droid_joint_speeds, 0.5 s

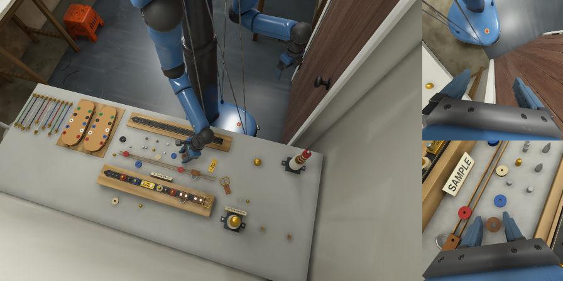R joints 10 -21 91 -35 -79 -71, 222 -368 818, -19 -54 -82, -95 33 1, 45. L joints 8 -30 142 0 -112 -8, 236 238 1025, 0 0 -100, 0 100 0, 94. Torso joints 831. Base. Camera 607 -420 1953, -30 18 -94, 59 80 -4

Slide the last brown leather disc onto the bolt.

[0.00, 0.00, 0.00, 0.00, 0.00, 0.00, 0.76, 0.00, 0.00, 0.00, 0.00, 0.00, 0.00, 0.00, 0.000, 0.000, 0.000, 0.000]
